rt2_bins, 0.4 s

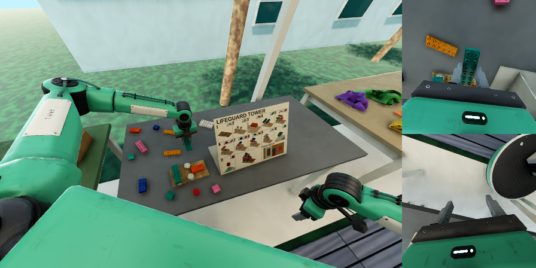R 363 -326 78, 0 -1 -100, -84 54 -1, 80. L 557 215 93, 0 0 -100, 57 -82 0, 30. Base. Head 15 48. Camera 132 18 669, 64 17 -74, 26 -97 0

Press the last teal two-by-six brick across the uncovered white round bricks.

0 128 128 128 128 128 128 70 84 110 132 128 128 128 255 128 128 128 128 128
